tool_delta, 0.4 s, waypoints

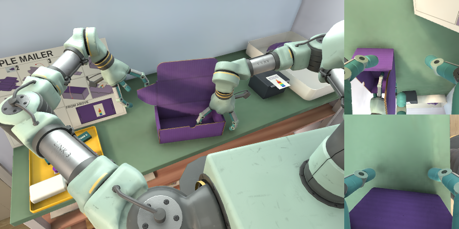R 189 645 587, 8 99 12, -27 13 -95, 114, tips 0 -55 147, 48 28 147, -73 43 140. L -135 532 613, 46 88 9, -60 24 76, 84, tips 0 50 147, 44 -25 146, -43 -25 147. Base. Camera 665, 0 73 69, 100 0 0

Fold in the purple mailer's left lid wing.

R505499508502505500466t500500500i500500500m545472505 L527485498503498501501t500500500i500500500m500500500 B500500500
